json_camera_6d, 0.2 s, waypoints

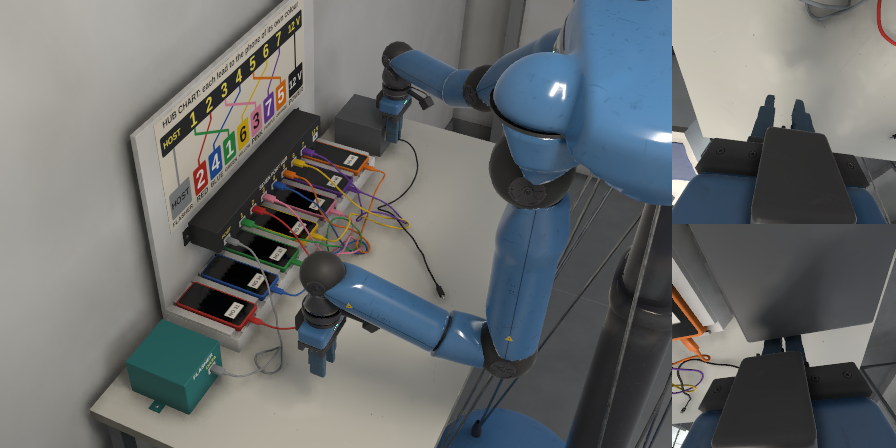R 145 -223 2178, 0 75 66, 44 -59 68, 10. L -24 247 1553, -1 75 66, 43 -60 68, 27. Base. Camera 2106, 1 -75 -66
{"right": {"position": [0.145, -0.223, 2.178], "rotation": [-0.898, -0.295, 0.327, 0.440, -0.592, 0.675], "gripper": 0.010}, "left": {"position": [-0.024, 0.247, 1.553], "rotation": [-0.903, -0.292, 0.315, 0.429, -0.598, 0.677], "gripper": 0.027}, "base": [0.000, 0.000, 0.000]}

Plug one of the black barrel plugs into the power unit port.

{"right": {"position": [0.144, -0.222, 2.178], "rotation": [-0.899, -0.298, 0.320, 0.437, -0.593, 0.676], "gripper": 0.027}, "left": {"position": [-0.024, 0.248, 1.553], "rotation": [-0.903, -0.291, 0.315, 0.429, -0.598, 0.677], "gripper": 0.027}, "base": [0.000, 0.000, 0.000]}
